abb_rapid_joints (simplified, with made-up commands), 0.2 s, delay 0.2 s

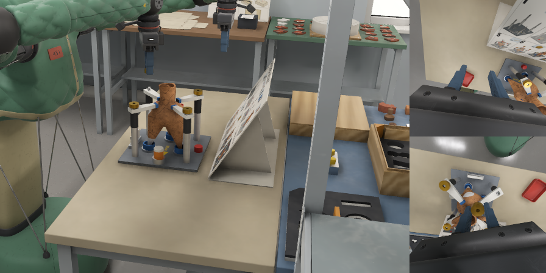R joints 120 52 -101 127 111 -89 -136, 577 -178 267, 0 0 -100, -49 87 0, 28. L joints 102 40 -83 105 102 -101 -104, 734 129 283, 0 0 -100, 16 -99 0, 50. Torso joints 527. Camera 1192 -1593 752, -26 87 -42, 95 30 3
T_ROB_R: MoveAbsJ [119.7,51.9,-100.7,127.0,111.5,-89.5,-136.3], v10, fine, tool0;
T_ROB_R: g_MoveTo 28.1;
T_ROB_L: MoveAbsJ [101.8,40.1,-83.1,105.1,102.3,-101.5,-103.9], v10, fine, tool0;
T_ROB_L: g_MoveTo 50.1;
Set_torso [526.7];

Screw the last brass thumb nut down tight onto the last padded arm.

T_ROB_R: MoveAbsJ [117.5,46.4,-98.7,129.2,111.3,-87.3,-147.9], v150, fine, tool0;
T_ROB_R: g_MoveTo 0.0;
T_ROB_L: MoveAbsJ [101.9,40.1,-83.1,105.1,102.4,-101.5,-103.8], v10, fine, tool0;
Set_torso [525.5];
